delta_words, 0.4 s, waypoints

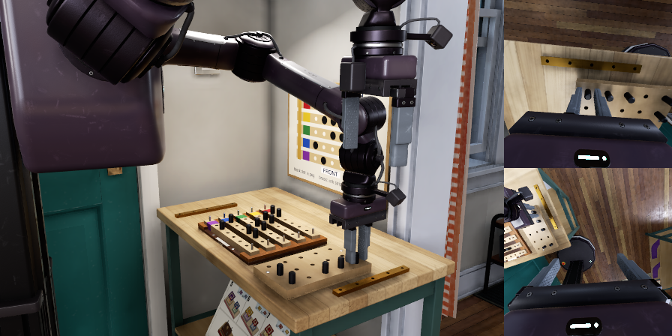R 161 121 606, 0 100 0, 29 0 -96, 110. L 208 394 861, 0 100 0, -86 0 -52, 23. Base. Camera 1252, 0 24 97, 100 1 0

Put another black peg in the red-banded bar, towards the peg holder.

R right 0 tipaway 0 L left 1 away 1 tipaway 0 close 16 B500500500
